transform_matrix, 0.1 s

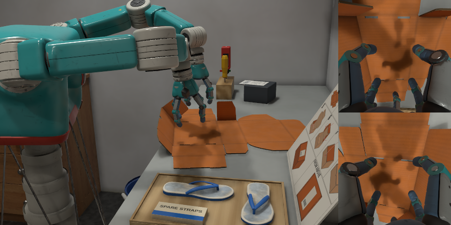R 486 -62 93, 15 0 -99, -61 79 -9, 85, tips 0 -49 123, 50 0 123, 0 49 123, -50 0 123. L 539 73 113, 6 -3 -100, 80 59 3, 85, tips 0 49 123, 49 0 123, 0 -49 123, -49 0 123. Base. Camera 310 -1129 447, 10 95 -30, 99 -11 -4
right matrix: -0.779 -0.609 0.150 0.486 -0.615 0.788 0.004 -0.062 -0.121 -0.089 -0.989 0.093; gripper: 0.085; thumb: 0.000 -0.049 0.123; index: 0.050 0.000 0.123; middle: 0.000 0.049 0.123; ring: -0.050 0.000 0.123
left matrix: -0.592 0.804 0.057 0.539 0.804 0.594 -0.029 0.073 -0.057 0.029 -0.998 0.113; gripper: 0.085; thumb: 0.000 0.049 0.123; index: 0.049 0.000 0.123; middle: 0.000 -0.049 0.123; ring: -0.049 0.000 0.123
base: 0.000 0.000 0.000

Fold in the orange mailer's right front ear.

right matrix: -0.771 -0.594 0.227 0.444 -0.608 0.794 0.012 -0.087 -0.187 -0.129 -0.974 0.091; index: 0.049 0.000 0.123
left matrix: -0.594 0.804 0.004 0.543 0.804 0.594 -0.007 0.057 -0.008 -0.001 -1.000 0.077; gripper: 0.086; thumb: 0.000 0.050 0.123; middle: 0.000 -0.050 0.123; ring: -0.050 0.000 0.123
